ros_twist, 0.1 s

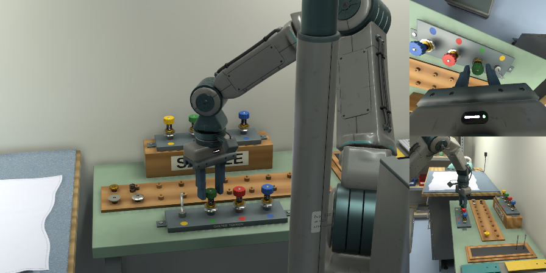R 471 163 72, 0 0 -100, -36 93 0, 37. Base. Camera -845 465 791, 90 -20 -40, -22 -97 -2

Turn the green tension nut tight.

twist: {linear: {x: 0.000, y: 0.000, z: 0.000}, angular: {x: 0.00, y: 0.00, z: 0.00}}
gripper: {position: 0.037}
cmd_vel: {linear: {x: 0.000, y: 0.000}, angular: {z: 0.00}}
